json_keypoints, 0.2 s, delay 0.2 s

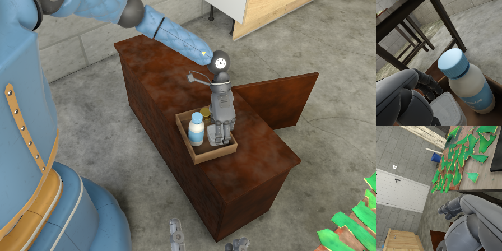R 551 -14 761, -12 99 9, 89 15 -43, 96, tips 17 -13 122, 29 106 124, 6 107 125, -18 107 121. L 482 441 454, 0 0 -100, -50 87 1, 73, tips 17 -2 124, 28 -91 125, 6 -92 125, -13 -40 67. Camera 563 -185 1257, -17 60 -78, 96 29 1
{"right": {"points": [565.6, -132.1, 749.8, 499.1, -22.3, 785.9, 602.5, -4.7, 736.3], "thumb": [16.8, -12.7, 121.9], "index": [29.1, 105.9, 123.5], "middle": [5.6, 107.0, 124.6], "ring": [-18.0, 106.8, 121.1]}, "left": {"points": [482.1, 440.2, 573.8, 458.4, 480.7, 454.0, 504.7, 400.5, 453.5], "thumb": [16.9, -2.3, 123.9], "index": [27.6, -91.1, 124.8], "middle": [5.6, -91.6, 124.6], "ring": [-13.1, -40.2, 66.8]}}

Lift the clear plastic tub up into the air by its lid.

{"right": {"points": [565.6, -132.1, 749.8, 499.0, -22.4, 785.8, 602.5, -4.7, 736.5]}, "left": {"points": [482.0, 440.2, 567.1, 458.3, 480.8, 447.4, 504.6, 400.6, 446.8], "thumb": [17.0, -2.2, 123.9], "index": [27.6, -90.8, 124.8], "middle": [5.6, -90.5, 124.6], "ring": [-13.1, -40.2, 67.4]}}
